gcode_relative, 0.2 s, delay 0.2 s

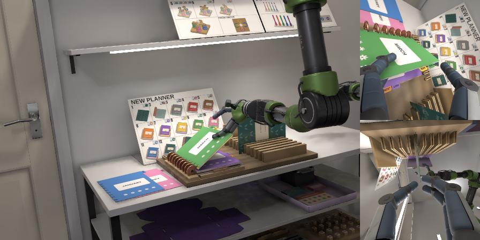R 513 -203 946, -4 98 -21, -100 -4 2, 7, tips 0 -13 145, 12 12 146, -12 11 146. L 502 258 945, 70 51 -51, 71 -41 57, 90, tips 0 52 147, 12 -56 147, -12 -55 148. Base. Camera -795 1016 1295, 89 -41 -21, -43 -90 -8

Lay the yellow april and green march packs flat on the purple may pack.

T1 G91 G1 X0.0 Y0.0 Z0.0 A0.0 B0.0 C0.0 S6.9
T2 G91 G1 X0.0 Y-0.3 Z0.7 A0.0 B0.0 C0.0 S99.2
T2 M100 (index) 0.0 -2.9 -0.7
T2 M100 (middle) 0.0 -4.3 -0.9
